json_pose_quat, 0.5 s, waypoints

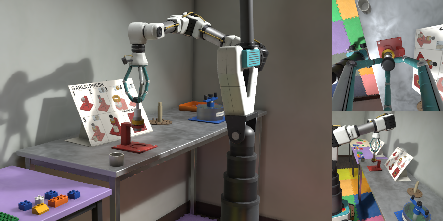R 447 109 223, 0 1 -100, 76 -65 -1, 33, tips 0 -22 199, 21 12 199, -19 11 199. Base. Camera -744 1829 551, 51 -84 -18, -85 -52 1
{"arm": {"position": [0.447, 0.109, 0.223], "rotation": [0.007, -0.909, -0.416, -0.002], "gripper": 0.033, "thumb": [0.000, -0.022, 0.199], "index": [0.021, 0.012, 0.199], "middle": [-0.019, 0.011, 0.199]}, "base": [0.000, 0.000, 0.000]}

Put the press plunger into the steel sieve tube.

{"arm": {"position": [0.447, 0.110, 0.207], "rotation": [0.000, -0.909, -0.416, -0.001], "gripper": 0.018, "thumb": [0.000, -0.010, 0.196], "index": [0.002, 0.002, 0.192], "middle": [-0.001, 0.001, 0.193]}}
